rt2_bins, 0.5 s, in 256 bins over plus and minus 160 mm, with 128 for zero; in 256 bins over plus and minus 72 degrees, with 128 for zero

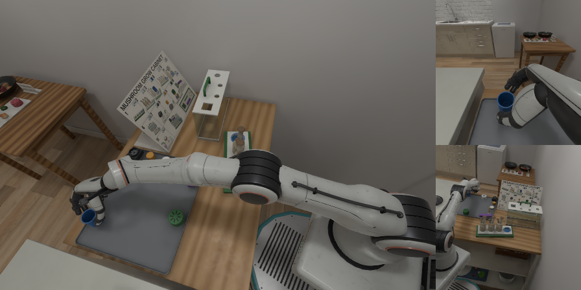R 871 425 60, -4 57 -82, 100 5 -1, 69, tips 21 22 176, 34 112 178, 9 112 178, -14 57 93, -31 56 84. Base. Camera 341 312 791, 34 -46 -82, -83 -55 -4

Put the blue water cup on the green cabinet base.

0 128 128 122 128 128 128 122 128 130 128 127 126 128 128 127 128 128 128 128 128 128 128 128 128 128
